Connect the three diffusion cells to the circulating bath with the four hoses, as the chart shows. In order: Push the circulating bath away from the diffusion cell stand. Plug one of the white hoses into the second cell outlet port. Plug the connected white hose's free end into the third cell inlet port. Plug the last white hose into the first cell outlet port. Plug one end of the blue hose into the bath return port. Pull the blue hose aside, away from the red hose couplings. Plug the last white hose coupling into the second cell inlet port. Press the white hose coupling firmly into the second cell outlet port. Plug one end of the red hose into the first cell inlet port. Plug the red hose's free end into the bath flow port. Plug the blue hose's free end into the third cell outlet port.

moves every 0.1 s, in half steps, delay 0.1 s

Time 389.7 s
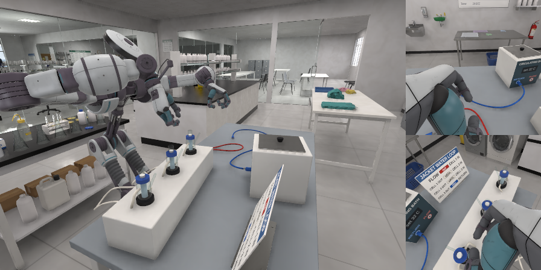C519 R474559467553578534493544411010t524537633i526579636m509554593e342522432 L521567558488586451403500524019t524469633i525415635m509446593e503533706

hold
hold
hold
L500502500500502500500
L497516497502508501500t500496500i501504500
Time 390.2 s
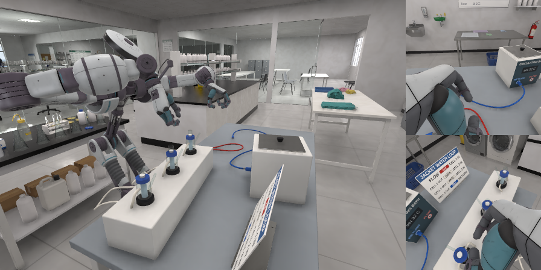C519 R474559467553578534493544411010t524537633i526579636m509554593e342522432 L521567558488586451403500524019t524469633i525415635m509446593e503533706

L494532493504516501500t500495500i501505500
L490550487506526502500
L489560485505534504500i500505500
L488566482503536503500i500504500
L485566483501536503500t500499500e504518495
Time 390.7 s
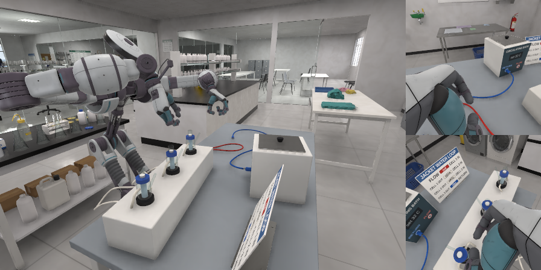C519 R474559467553578534493544411010t524537633i526579636m509554593e342522432 L518580555475588459411497546010t524464633i526422635m509446593e504538705

L485568483501538503500t500498500e506516490
L485566483501538503500t500497500e508520484
L486566482499538502500t500500499i500502499e510520485
L485570483497538501500t500496498i501506498m500500497e511520483
L487570484496538500500t500498500i500500501m499500500
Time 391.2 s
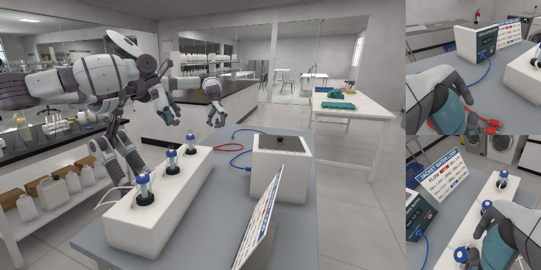C519 R474559467553578534493544411010t524537633i526579636m509554593e342522432 L513596551463588470430495571007t524462633i526424635m509446593e506542702

L487566484496536500500t500497500i500502500m500500499
L488570487496536500500t500500501i500497501m500500502
L488566487494534500500i500498500
L491562490494526500500
L493556495496518500500
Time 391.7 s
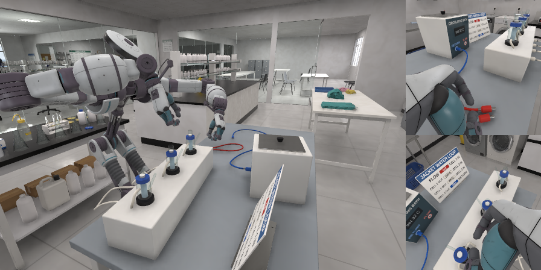C519 R474559467553578534493544410010t524537633i526579636m509554593e342522432 L510614548455587479456499590005t525460633i527424635m509446593e509550696

L496546499e503520488
L500534500e501510492
L502518501e500500500
Le500502500
hold
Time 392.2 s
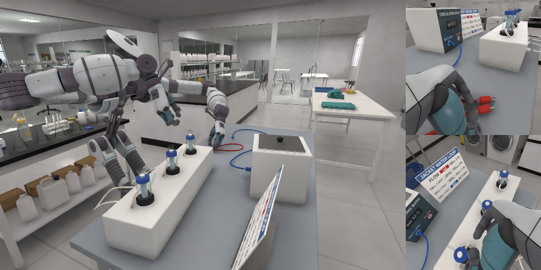C519 R474559467553578534493544411010t524537633i526579636m509554593e342522432 L509623548453586481461500592005t524460633i527423635m509446593e509555693

hold
L500500500
L500504500
L500510500
L500512500
L500512500
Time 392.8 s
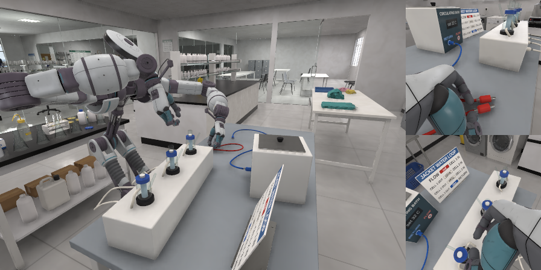C519 R474559467553578534493544411010t524537633i526579636m509554593e342522432 L509624548454586481461500592005t524460633i527423635m509446593e509555693

L500510500
L498512499
L498512499
L500512500
L500510500
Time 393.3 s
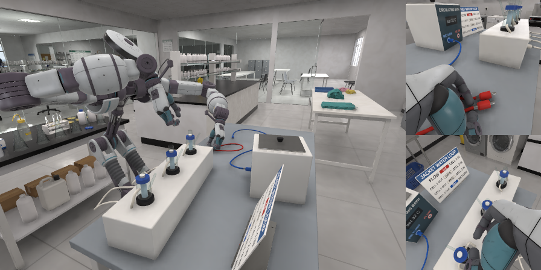C519 R474559467553578534493544411010t524537633i526579636m509554593e342522432 L509627547453586481461500592005t524460633i527423635m509446593e509557693

L500500500
Li499499501
L500500500
hold
hold
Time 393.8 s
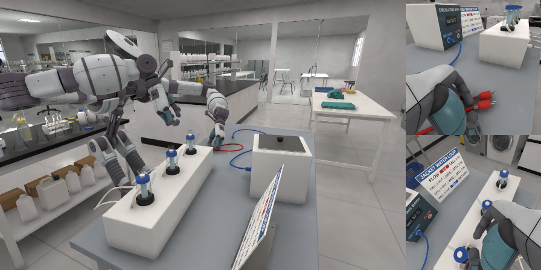C519 R474559467553578534493544411010t524537633i526579636m509554593e342522432 L509627547454586481461500592005t524460633i526423635m509446593e509557693

hold
hold
hold
Lt500503501i499497501
Lt500506500i499493500
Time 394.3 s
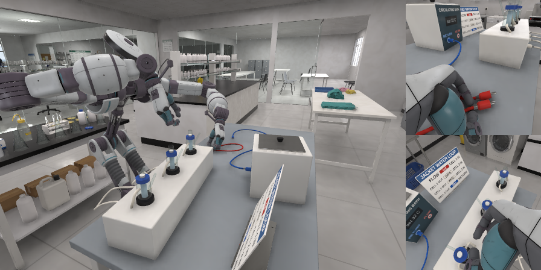C519 R474559467553578534493544411010t524537633i526579636m509554593e342522432 L509627547454586481461500592005t524460633i526423635m509446593e509557693

Li499492500
Li499493500
hold
hold
L500500500
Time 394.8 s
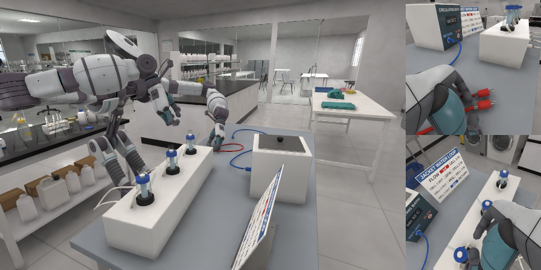C519 R474559467553578534493544411010t524537633i526579636m509554593e342522432 L509627548454586481461500592015t524466633i525415635m509446593e509557693

hold
L498500499i499500500
L493500495i500501500
L488500493
L483500493i500502501
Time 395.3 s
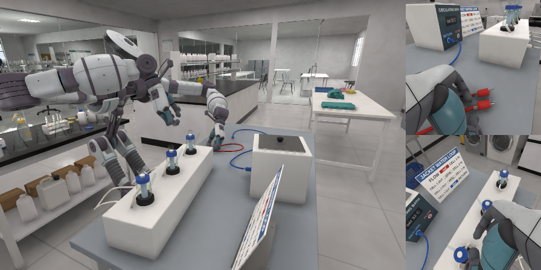C519 R474559467553578534493544411010t524537633i526579636m509554593e342522432 L509627547454586481461500592015t524466633i525415635m509446593e509557693

L481500493
L481500493i500502500
L483500493
L485500494
L489500496
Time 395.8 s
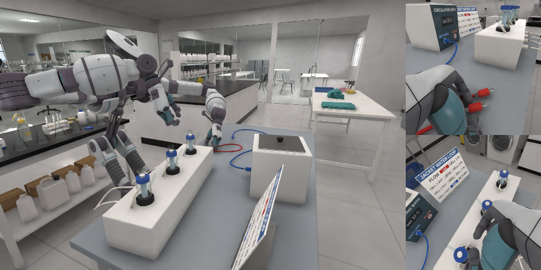C519 R474559467553578534493544411010t524537633i526579636m509554593e342522432 L504627545454586481461500592014t524466633i526418635m509446593e510557691

L492500503
L494500510500498500500
L493500517500496500500
L493500519500496500500
L493502519500496500500
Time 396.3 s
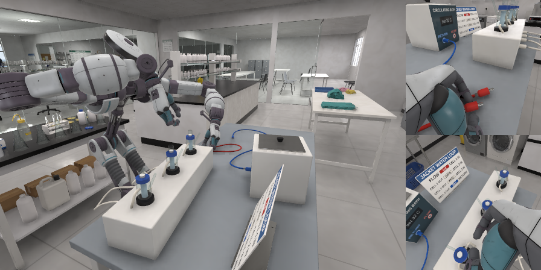C519 R474559467553578534493544411010t524537633i526579636m509554593e342522432 L501626547454586480460500591014t524466633i526418635m509446593e509556694

L493502517500496500500
L495504513500496500500
L496504509
hold
hold
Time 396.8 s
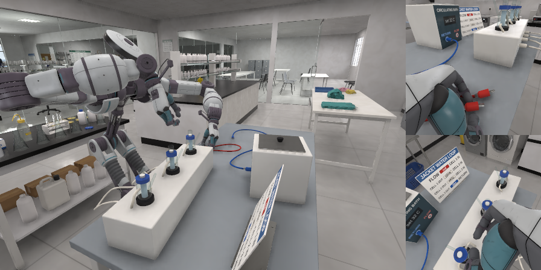C519 R474559467553578534493544411010t524537633i526579636m509554593e342522432 L500627550455587478457500590014t524466633i526417635m509446593e507556698

hold
hold
hold
hold
L501502498500508500500t500498501i501504500
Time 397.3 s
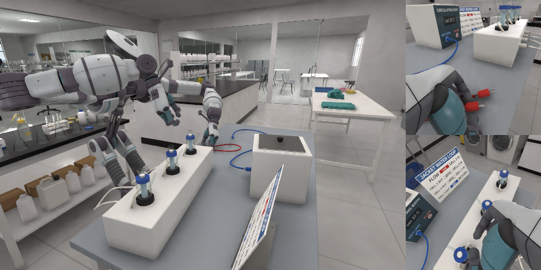C519 R474559467553578534493544411010t524537633i526579636m509554593e342522432 L500627551455587478457500590014t524466633i526417635m509446593e507556698

L500502494500516500500t500496501i501505500
L500502494502516501500t500496500i501505500e510500480
L500502494502514501500i500505500
Lt499498500i500505500
L498502499500504500500i500505500
